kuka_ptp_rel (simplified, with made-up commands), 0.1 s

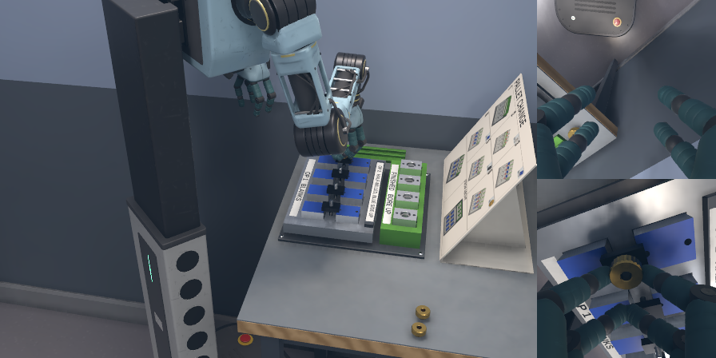R joints 10 10 -43 96 16 -104 106, 336 -72 47, -13 -7 -99, 46 -89 0, 19, tips 18 -18 130, 19 18 131, -19 5 126, -19 -5 126. L joints -15 43 -33 136 24 -97 -35, 242 182 104, 0 0 -100, -8 100 0, 52, tips 19 34 131, 19 -34 131, -19 -34 131, -19 34 131. Torso joints 938. Base. Camera -548 -1219 922, 42 72 -55, 85 -52 -3

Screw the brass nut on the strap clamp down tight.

R: PTP_REL {A1 -1.14, A2 -1.12, A3 1.66, A4 0.11, A5 -1.06, A6 0.00, A7 4.56}
R: GRIP(4.4)
L: GRIP(51.5)
